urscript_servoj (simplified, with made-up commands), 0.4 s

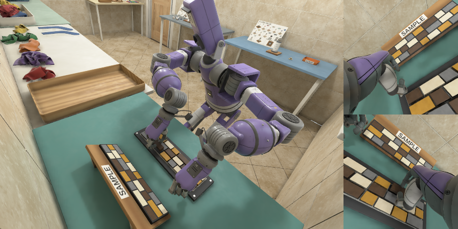R joints 132 -16 -94 62 -110 79 -107, 551 219 38, -11 -2 -99, 99 12 -11, 9, tips 18 30 107, 18 63 108, 7 45 63, -10 43 56. L joints 128 77 -88 93 77 -61 25, 575 432 53, 0 0 -100, -100 -9 0, 15, tips 17 -26 107, 17 -68 107, 7 -43 74, -10 -41 66. Torso joints 296. Base. Camera 805 610 605, -47 -60 -64, -83 54 10
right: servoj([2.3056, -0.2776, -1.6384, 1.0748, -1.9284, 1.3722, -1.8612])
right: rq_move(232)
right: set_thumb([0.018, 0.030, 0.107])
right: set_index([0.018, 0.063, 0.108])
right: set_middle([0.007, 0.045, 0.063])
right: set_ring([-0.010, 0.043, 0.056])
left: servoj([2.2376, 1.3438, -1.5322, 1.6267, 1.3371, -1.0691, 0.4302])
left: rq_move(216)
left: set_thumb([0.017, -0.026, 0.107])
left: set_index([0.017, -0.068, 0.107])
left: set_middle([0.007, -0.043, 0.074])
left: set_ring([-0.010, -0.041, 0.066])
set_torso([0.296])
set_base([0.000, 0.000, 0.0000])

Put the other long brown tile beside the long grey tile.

right: servoj([2.2982, -0.2776, -1.6449, 1.0747, -1.9363, 1.3638, -1.8543])
right: rq_move(255)
right: set_thumb([0.019, 0.035, 0.104])
right: set_index([0.019, 0.055, 0.105])
left: rq_move(215)
left: set_index([0.017, -0.069, 0.107])
left: set_ring([-0.010, -0.041, 0.065])
set_base([0.000, 0.000, -0.0001])
